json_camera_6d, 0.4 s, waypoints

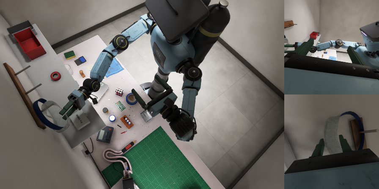R -373 98 817, -48 71 -51, 15 -51 -85, 48. L 17 -39 688, -60 -72 34, 79 -50 35, 110. Camera 2213, 8 -40 -91
{"right": {"position": [-0.373, 0.098, 0.817], "rotation": [0.864, 0.485, -0.136, 0.149, -0.505, -0.850], "gripper": 0.048}, "left": {"position": [0.017, -0.039, 0.688], "rotation": [0.087, -0.484, -0.871, 0.792, -0.497, 0.355], "gripper": 0.110}}

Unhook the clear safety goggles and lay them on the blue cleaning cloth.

{"right": {"position": [-0.368, 0.090, 0.806], "rotation": [0.863, 0.486, -0.136, 0.150, -0.506, -0.850], "gripper": 0.045}, "left": {"position": [0.017, -0.039, 0.688], "rotation": [0.087, -0.484, -0.871, 0.792, -0.497, 0.355], "gripper": 0.110}}
